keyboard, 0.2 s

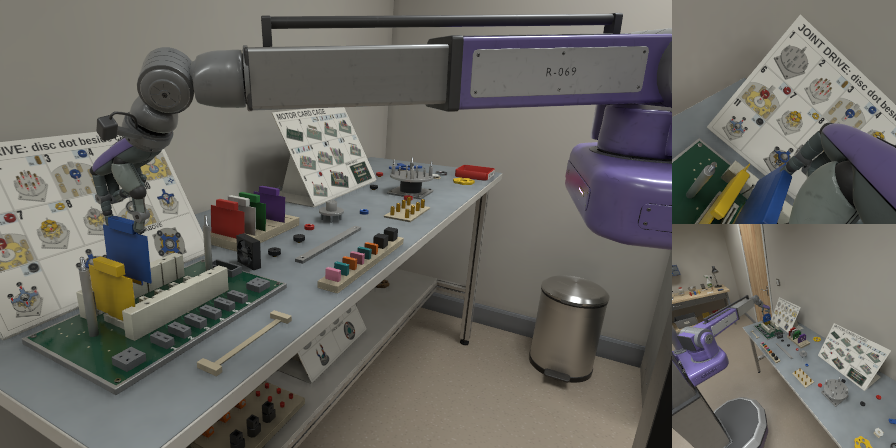R -316 224 671, 2 100 -1, -87 2 49, 28, tips 15 11 123, 15 76 123, 7 32 71, -8 28 66, -16 31 56. Base. Camera 394, 1 32 95, 100 -2 0

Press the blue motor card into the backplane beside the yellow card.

> f16 s2 x15
